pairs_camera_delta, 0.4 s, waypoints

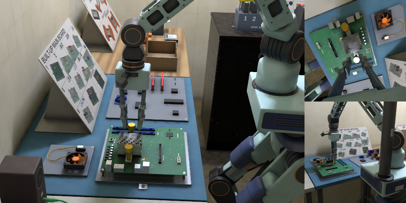R -60 60 1198, -3 88 47, -100 -7 6, 31. Base. Camera 727, 3 -88 -48

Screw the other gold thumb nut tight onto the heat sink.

position x=-1 y=-1 z=+0 rotation rx=+1.5 ry=-43.7 rz=-23.3 | base forward=+0 left=+0 turn_left=+0.0
